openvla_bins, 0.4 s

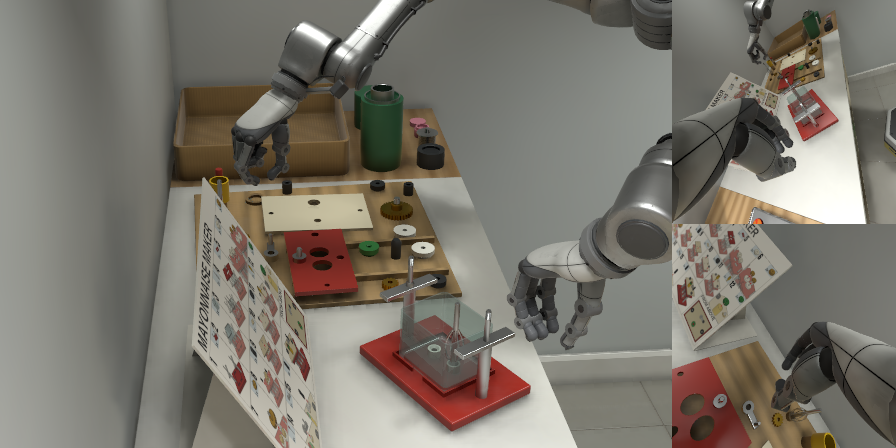R -122 -73 1671, -2 88 47, -80 27 -54, 7, tips 17 34 122, 18 68 124, 7 47 80, -11 43 71. L 259 124 1164, 0 88 48, 60 39 -70, 14, tips 16 -35 134, 25 -66 135, 6 -66 135, -11 -66 131. Base. Camera 925, 0 -87 -49

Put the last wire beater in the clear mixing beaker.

80 109 177 129 126 126 19 128 128 128 128 128 128 128 128 128 128 128 128 128 128 128 128 128 128 35 128 128 128 128 128 128 128 128 128 128 128 128 128 128 128
